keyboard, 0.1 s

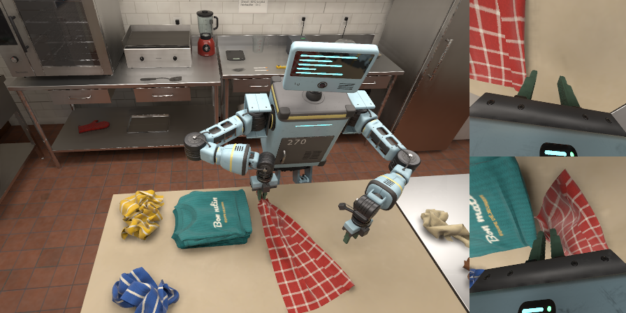R 152 1003 851, 0 100 -1, 98 0 21, 11. L 523 1057 678, 0 100 0, 88 0 47, 42. Base. Camera 2004, 2 67 75, 100 -3 0

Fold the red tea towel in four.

R> a2 r11 w3 x5 L> d1 s11 e4
